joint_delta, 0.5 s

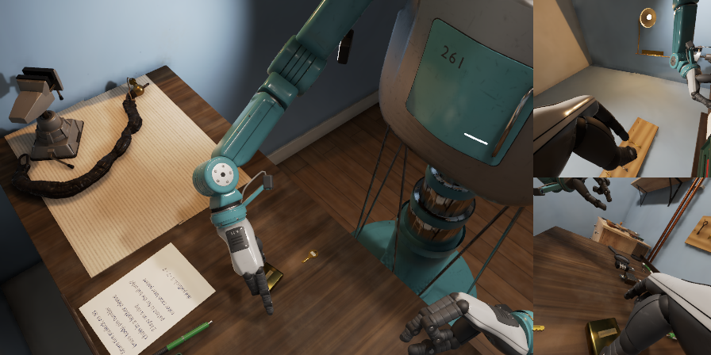R joints 38 13 -34 57 78 -58 -53, 504 -62 28, -15 31 -94, 52 83 19, 73, tips 15 -13 123, 16 105 124, 6 44 74. L joints 26 63 -73 106 -114 -46 136, 449 197 185, 86 -33 -38, -15 55 -82, 5, tips 15 -32 125, 16 -61 125, 6 -44 74. Torso joints 348. Camera 743 241 808, -40 -50 -77, -78 63 0

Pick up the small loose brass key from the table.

R500527500570488477558499t500501500i500500500m500500500 L500500500499499500501501t501500500i499500500m500500500
